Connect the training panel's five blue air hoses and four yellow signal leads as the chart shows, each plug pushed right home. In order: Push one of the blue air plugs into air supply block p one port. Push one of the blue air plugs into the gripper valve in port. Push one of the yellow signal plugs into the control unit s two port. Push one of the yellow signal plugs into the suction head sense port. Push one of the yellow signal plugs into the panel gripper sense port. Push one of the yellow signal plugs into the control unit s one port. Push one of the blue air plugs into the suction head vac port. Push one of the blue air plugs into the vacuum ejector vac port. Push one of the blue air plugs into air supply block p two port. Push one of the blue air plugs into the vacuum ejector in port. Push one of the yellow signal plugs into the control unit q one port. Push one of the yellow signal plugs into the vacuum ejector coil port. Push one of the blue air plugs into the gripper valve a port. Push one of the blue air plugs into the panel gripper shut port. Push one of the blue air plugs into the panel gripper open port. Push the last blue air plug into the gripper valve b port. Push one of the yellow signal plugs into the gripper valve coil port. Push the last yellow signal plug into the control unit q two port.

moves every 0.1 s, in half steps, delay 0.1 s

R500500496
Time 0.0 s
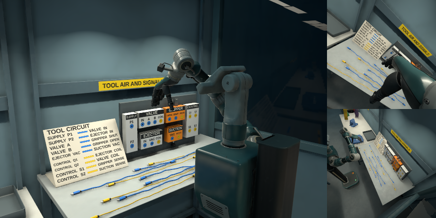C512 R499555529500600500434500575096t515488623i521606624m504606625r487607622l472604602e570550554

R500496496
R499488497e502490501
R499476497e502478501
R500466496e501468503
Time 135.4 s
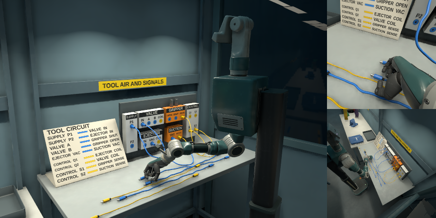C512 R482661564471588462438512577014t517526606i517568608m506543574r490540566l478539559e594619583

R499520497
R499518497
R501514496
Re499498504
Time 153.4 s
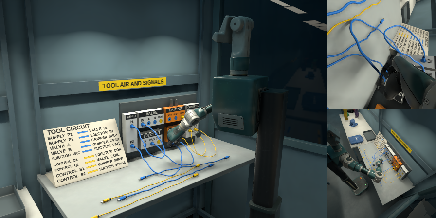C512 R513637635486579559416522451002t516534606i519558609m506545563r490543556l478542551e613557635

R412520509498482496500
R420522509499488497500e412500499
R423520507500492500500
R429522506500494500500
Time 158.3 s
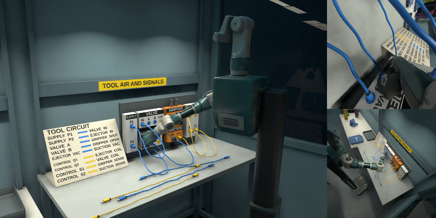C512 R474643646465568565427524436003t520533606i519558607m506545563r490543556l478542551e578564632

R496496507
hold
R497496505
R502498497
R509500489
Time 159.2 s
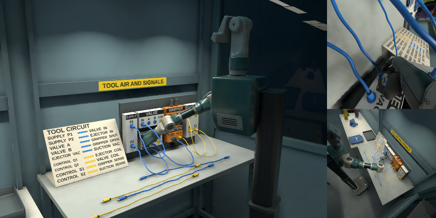C512 R475643646465567565426524437002t517534607i519558609m506545563r490543556l478542551e580565632

hold
Rt501516491i503484489
R501498491t500507497i501493496
Rt500499500i500501500
R501496491t500498500
R511482483t500498500i500502500
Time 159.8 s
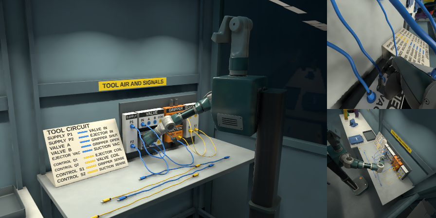C512 R475643646465567565427524436003t516533607i518558609m506545563r490543556l478542551e580565632

R525468476t500498500i500502500
R557462480499504502500t500495499i499506499m500499503r500499502l500499501
R586468485496508502500t501494499i499508499m500499506r500498504l500499503
R612478490493516507500t501496500m500500506r500499503l500499503
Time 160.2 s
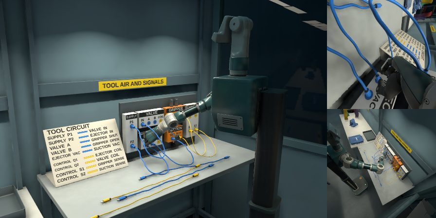C512 R481637642465567565426523436008t516530607i518562609m506544564r490543557l478541551e588564634

R619490490489526512500m500500506r500499506l501498506
R608502482485540516500m500500505l501499504
R587510474482548519500m500500504r500499505l500499504
R576514469484554521500r500500502l500500502
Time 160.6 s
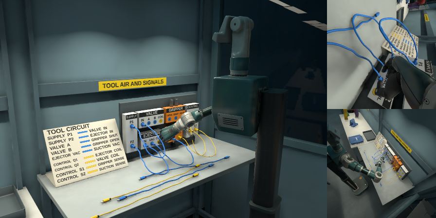C512 R505635640472570566414512450015t517526607i517568608m506544572r490541563l479539557e613566633

R573514469484556521500r500500502
R574514468485556519500e544520477
R573514462487554516500
R568514452489554509500
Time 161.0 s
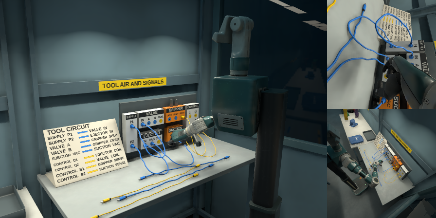C512 R522638634488575565401494487015t517526607i517568608m506544574r490540566l479539559e626572627

R560516442488552504500
R551518431486550503500
R542518425486548500500
R536518416486546500500e473562468
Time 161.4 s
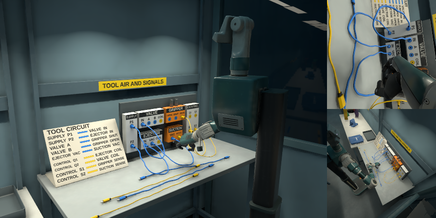C512 R536641622506581558404489526015t517526607i517568608m506544574r490540566l479539559e628580622

R531520413486542500500
R528520411486540500500
R526522414487540501500
R519530421489536502500
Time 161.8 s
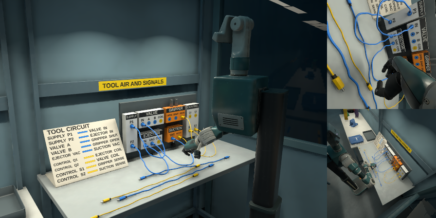C512 R544645605522587544417492556015t517526607i517568608m506544574r490540566l479539559e623594613

R512540431492530502500
R505544446493522503500
R500540460496514502500e487528470
R501524477499508502500
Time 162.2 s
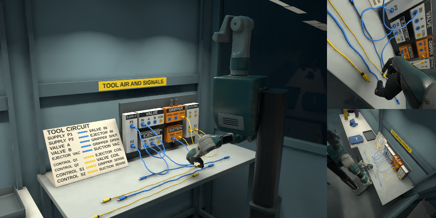C512 R547653590528590533432495573015t517526607i517568608m506544574r490540566l479539559e619606602

R499508490
R499502497
hold
hold
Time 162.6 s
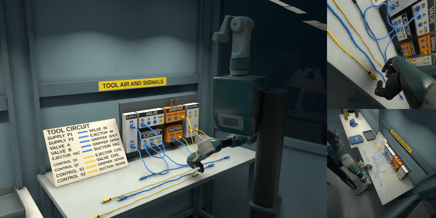C512 R547656588529591531435494576015t517526607i517568608m506544574r490540566l479539559e618608600

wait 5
R500500500
hold
hold
hold
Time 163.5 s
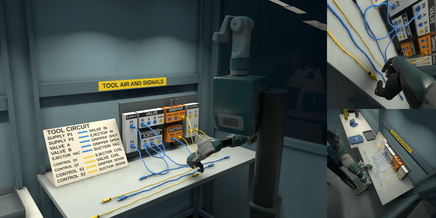C512 R547657588529591531435495576015t517526607i517568608m506544574r490540566l479539559e618608600

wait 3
R496506492504500493500
R492514487512502486500
R490520486514502483500
R492520487513502484500e475524469
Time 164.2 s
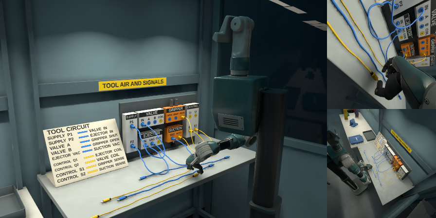C512 R546659587535587535435495576015t517526607i517568608m506544574r490540566l479539559e615610598

R494524491508502491500e494520465
R499526494e510516466
R502524497501500498500e515510474
R502520497e512508482
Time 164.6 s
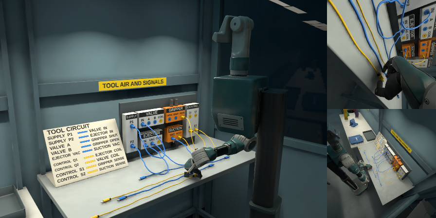C512 R545664586540583539436495576015t517526607i517568608m506544574r490540566l479539559e612615590

R499512497e507504490
Rt501500500
Ri500499500
Rt502500501
Rt502502501i500497500
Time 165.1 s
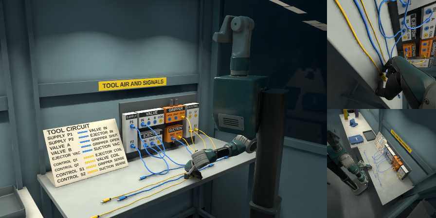C512 R545665586540583539436495576015t516526606i517568608m506544574r490540566l479539559e613616588

R500502500t502504501i501495500
R500498500e509502489
Rt502504500i501495500e513504484
R501498496i500495500
Rt501502500i501495500e507502493
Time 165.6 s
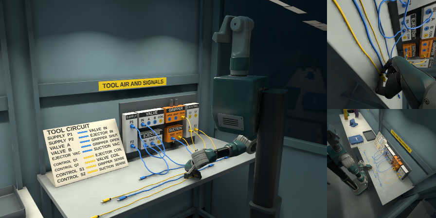C512 R545665586540583539436495576009t517530606i518564608m506544574r490540566l479539559e615616586

Rt500502500i501494500
Rt500503500i501494500
Rt500503500i501494499
Rt501504498i501494497r500500499
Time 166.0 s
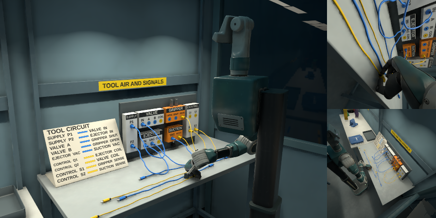C512 R545665586540583539436495576004t518532607i518559609m507544574r490540566l479539559e615617585

R501500498t501512494i502487492m500500497r500500497l500500498e506500494
R501496498t502519488i504480486l501500497e511502488
R501476498500498500500t502521488i505479486m500500497r500500497e514504486
R501450503500496500500t502519489i504481487m500500497r500500497l501501497e519502486
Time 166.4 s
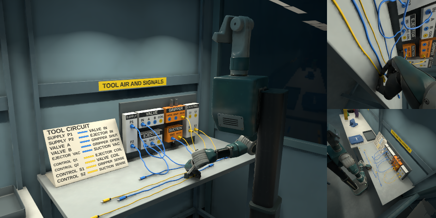C512 R545664586540583539436495576002t518534606i518558609m507544571r490540564l479539557e616617583

R505428525495486497500t501515492i503484490m500500497r500500497e535492497
R509418552487476494500t501510495i502489493m500500497r500500497l500500498e548474525
R515426579477464492500t501510494i502488492m500500497r500500497l500500498e556448571
R519440594466458490500t501513493i502486491m500500497l500500498e560420605
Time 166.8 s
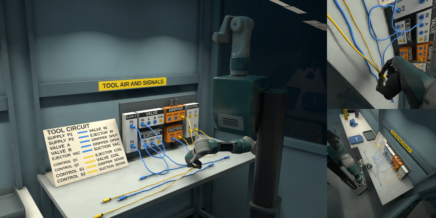C512 R546651591538584539428500570002t518534607i519558609m507544568r491540560l479540554e623615584

R522452596459458485500t501515492i502485490m500500497r499501497l500501498
R520458593456460483500t502516491i501483489m500500497
R520460593457460479500t503518489i502481486m500501498l500501499
R521460595459460478500t503520488i503479485r500501499l500501499
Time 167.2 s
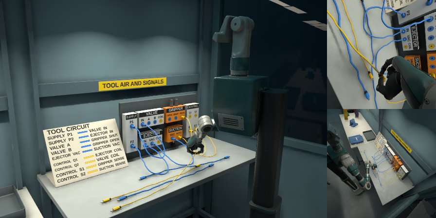C512 R550640611537589526412525541002t517534606i519558609m507544564r490541557l479541552e634596606

R524456605468458479500i505480485r500502499
R527452611477454480500
R530452614493450486500
R530452614508450496500
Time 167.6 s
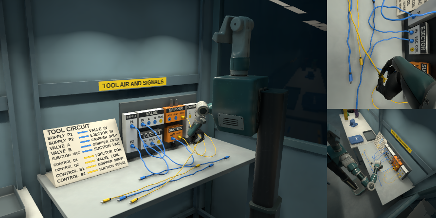C512 R556630634545587519411545504002t518534607i518558609m507545563r490543556l478542551e636576620

R529456608520448506500
R527460604526448515500
R524466602524448521500
R517470605522448524500
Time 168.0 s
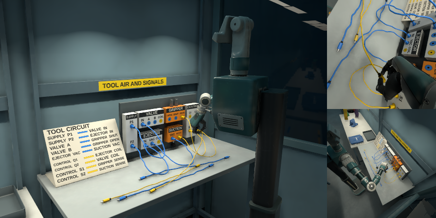C512 R561621659531584544414545475003t518534607i518557609m507545563r490543556l478542551e643559623

R509474609518450524500
R503476615514454522500
R493484605510464514500
R482492589504474505500
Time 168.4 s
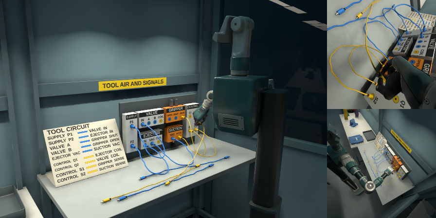C512 R562615684498580560420535451003t518533607i518557609m507545563r490543556l478542551e645550623

R474498562500486500500
R475498538501494498500
R486498517
R496496507
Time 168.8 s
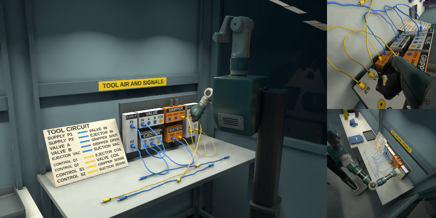C512 R557614700488579560426533442003t518534607i518557609m507545563r490543556l478542551e633567626

hold
hold
hold
hold
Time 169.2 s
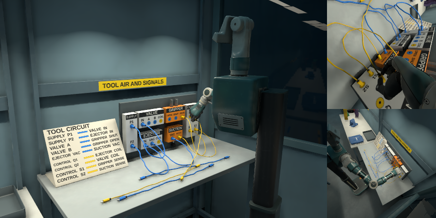C512 R557614701489579561426534442003t518533607i518557609m507545563r490543556l478542551e631568627

hold
hold
Rt502521486
R503496495
hold
